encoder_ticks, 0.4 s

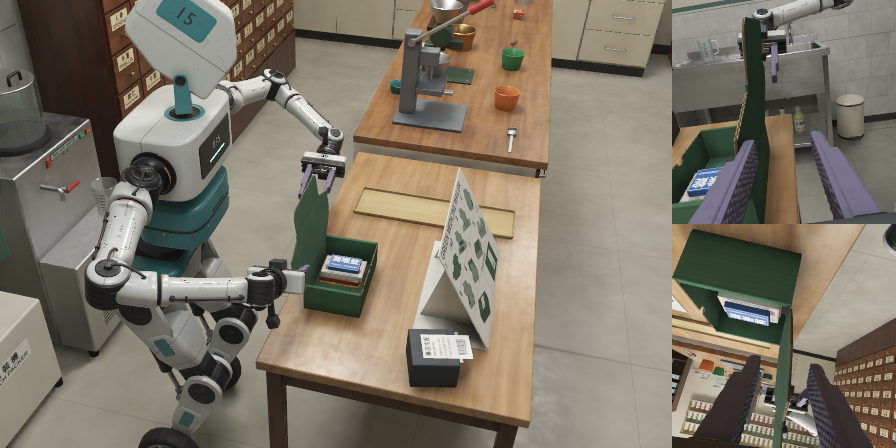R joints 72 79 -83 105 147 -60 -90, 411 -202 969, 5 88 -47, -100 1 -8, 46. L joints 48 75 -71 110 162 -53 -103, 369 128 969, -1 -98 -17, -100 1 0, 52. Torso joints 341. Base. Camera 776 -1470 2033, -17 80 -58, 98 22 2
2864,2948,1104,3242,3722,1367,1022,46,2594,2901,1245,3303,3893,1443,878,52,341,0,0,2048

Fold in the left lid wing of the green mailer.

2887,2875,1072,3367,3626,1554,1132,14,2574,2900,1254,3300,3894,1447,803,52,341,0,0,2048
